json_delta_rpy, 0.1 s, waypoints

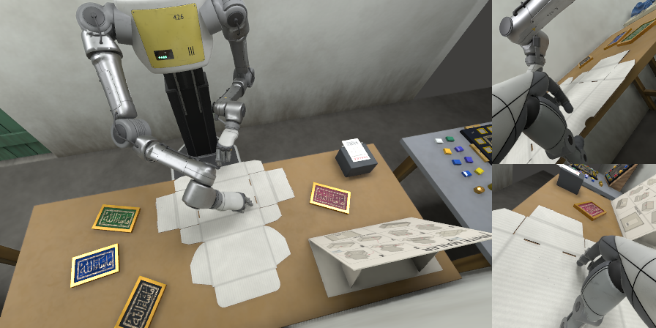R 662 104 21, -16 5 -98, 22 98 2, 74, tips 9 -10 133, 16 113 134, 7 47 80, -10 43 71. L 454 92 25, 39 -21 -90, -79 43 -44, 25, tips 15 -22 122, 17 -79 124, 6 -47 80, -11 -44 71. Base. Camera 1035 52 877, -53 14 -83, 25 97 0

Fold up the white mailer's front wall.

{"right": {"position": {"x": 2.1, "y": -1.2, "z": -6.1}, "rotation": {"roll": 0.0, "pitch": 0.0, "yaw": -0.2}, "grip": 0.70, "thumb": {"thumb_x": 0.0, "thumb_y": 0.9, "thumb_z": 0.4}, "index": {"index_x": 0.3, "index_y": -1.4, "index_z": 0.3}, "middle": {"middle_x": -0.1, "middle_y": 0.3, "middle_z": -0.1}, "ring": {"ring_x": 0.2, "ring_y": 0.2, "ring_z": 0.3}}, "left": {"position": {"x": 4.3, "y": -0.7, "z": -11.6}, "rotation": {"roll": -0.1, "pitch": 0.5, "yaw": 0.0}, "thumb": {"thumb_x": -0.1, "thumb_y": 0.4, "thumb_z": 0.5}, "index": {"index_x": 0.0, "index_y": -0.2, "index_z": 0.1}, "middle": {"middle_x": 0.0, "middle_y": 0.0, "middle_z": -0.4}, "ring": {"ring_x": 0.0, "ring_y": 0.0, "ring_z": -0.8}}, "base": {"forward": 0.1, "left": 0.0, "turn_left": 0.0}}
